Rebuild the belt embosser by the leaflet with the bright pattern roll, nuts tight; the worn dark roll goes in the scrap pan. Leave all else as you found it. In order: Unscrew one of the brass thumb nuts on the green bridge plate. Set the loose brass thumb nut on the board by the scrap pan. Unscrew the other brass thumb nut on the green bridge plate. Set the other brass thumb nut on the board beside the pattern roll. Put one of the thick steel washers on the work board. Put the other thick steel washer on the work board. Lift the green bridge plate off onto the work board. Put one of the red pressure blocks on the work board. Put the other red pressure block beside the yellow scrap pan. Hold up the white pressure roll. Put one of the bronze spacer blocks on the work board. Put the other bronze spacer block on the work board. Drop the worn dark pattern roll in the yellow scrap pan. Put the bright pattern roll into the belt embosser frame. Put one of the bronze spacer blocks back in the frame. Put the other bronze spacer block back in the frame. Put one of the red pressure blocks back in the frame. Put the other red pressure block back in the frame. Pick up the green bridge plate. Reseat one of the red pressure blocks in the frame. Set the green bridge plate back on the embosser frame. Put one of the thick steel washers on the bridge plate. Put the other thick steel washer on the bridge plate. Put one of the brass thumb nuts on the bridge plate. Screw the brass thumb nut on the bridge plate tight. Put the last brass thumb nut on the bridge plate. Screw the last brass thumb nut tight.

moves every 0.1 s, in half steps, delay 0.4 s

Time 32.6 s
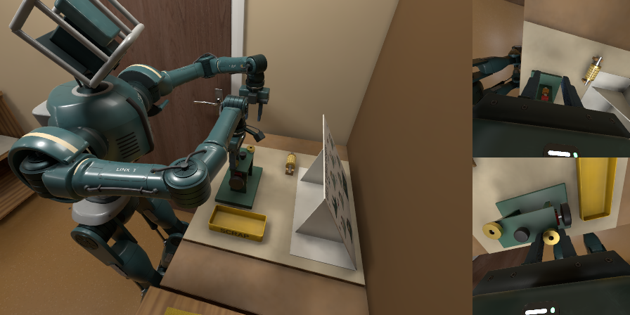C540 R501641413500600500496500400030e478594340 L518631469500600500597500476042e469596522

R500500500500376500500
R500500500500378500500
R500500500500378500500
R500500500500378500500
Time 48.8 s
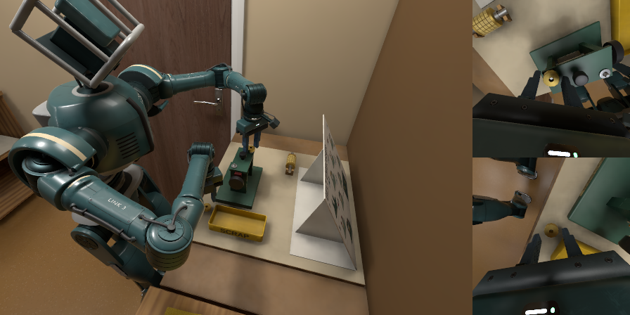C540 R478665393500600500590500543042e471610318 L515642433500600500423500436040e486599502

L500500502500452500500
L500500500500406500500
L502500500500384500500
L502500500500380500500
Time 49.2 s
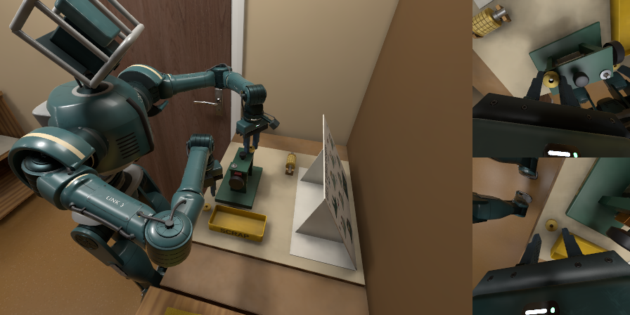C540 R478662393500600500590500543042e471609318 L515643433500600500423500436031e486599502

L502498500500378500500
L502498500500380500500e500492502
L502498500500378500500
L502498500500378500500
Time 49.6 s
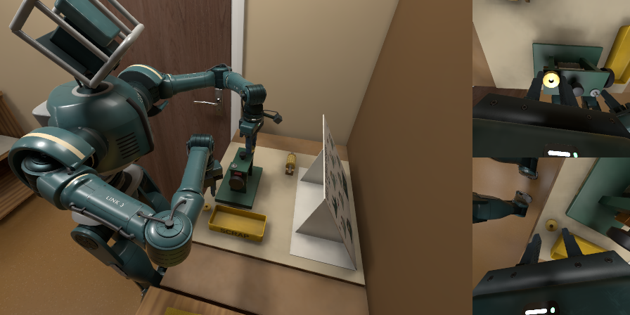C540 R478662393500600499590500543042e471609318 L515643433500600500479500402030e486599502

L502498500500378500500
L502498500500378500500
L502498500500378500500
L502498500500380500500
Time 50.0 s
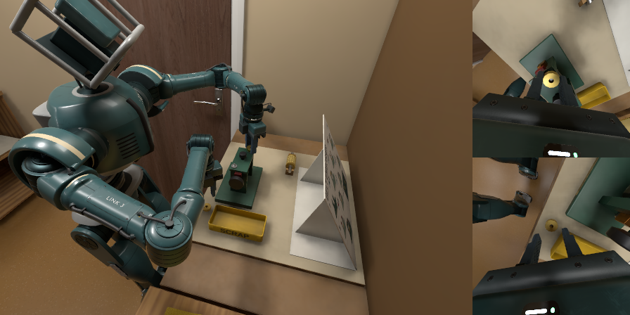C540 R478662393500600499590501543042e471609318 L515643433500600500562500422030e486599502

R500500500 L502498500500380500500
L502498500500378500500
L500498500500378500500e500494500
L500498500500380500500
